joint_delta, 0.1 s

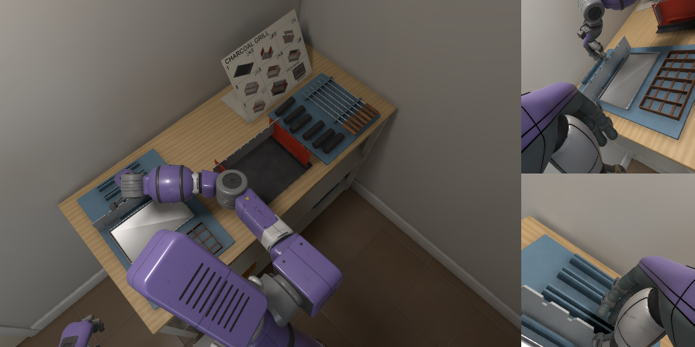R joints 109 12 -80 63 50 -73 57, 683 -12 112, -1 1 -100, 100 -4 -1, 19, tips 15 30 124, 24 63 125, 6 63 125, -10 40 66. L joints 117 105 -61 137 112 -72 1, 319 291 253, 0 0 -100, -82 58 0, 30, tips 15 -24 124, 23 -69 126, 6 -70 125, -10 -40 66. Torso joints 425. Base. Camera 21 18 1222, 32 -33 -89, -70 -71 1

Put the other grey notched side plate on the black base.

R466498492492474529511492t500504500i500495500m500495500r500500500 L500500500500500500500499t500500500m501500500r500500500 B500500500
